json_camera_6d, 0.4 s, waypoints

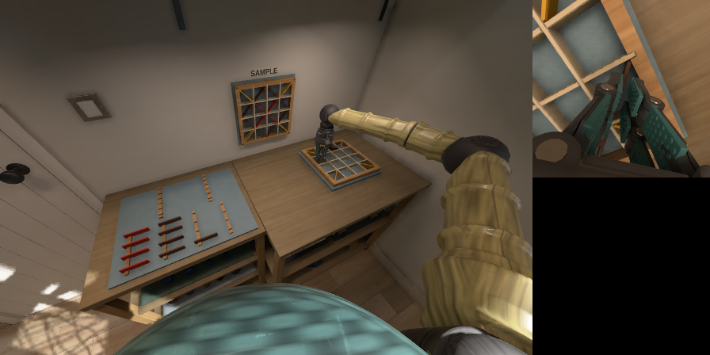R 292 -117 957, 3 73 69, -93 -24 29, 10. Base. Camera 1456, 0 -71 -70
{"arm": {"position": [0.292, -0.117, 0.957], "rotation": [-0.371, 0.645, -0.668, -0.928, -0.235, 0.288], "gripper": 0.010}, "base": [0.000, 0.000, 0.000]}

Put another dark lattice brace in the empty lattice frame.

{"arm": {"position": [0.237, -0.103, 0.904], "rotation": [-0.446, 0.624, -0.642, -0.895, -0.290, 0.340], "gripper": 0.017}, "base": [0.000, 0.000, 0.000]}
